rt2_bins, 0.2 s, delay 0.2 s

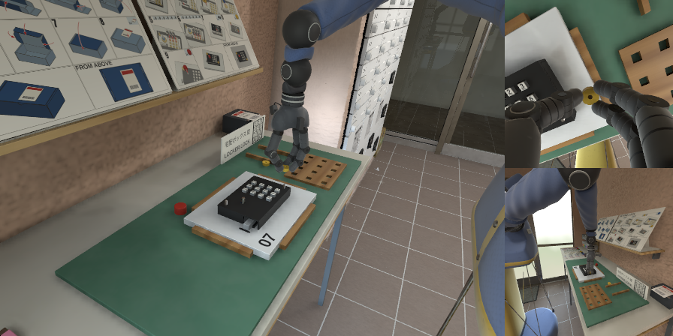R 602 -306 97, 0 0 -100, -49 -87 0, 12, tips 0 -19 176, 15 15 178, -15 15 178. Base. Camera 289 493 522, 41 -79 -46, -87 -49 6

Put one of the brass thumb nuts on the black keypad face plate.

0 123 139 132 129 129 197 255 128 128 128 128 128 128 128 128 128 128 128 128
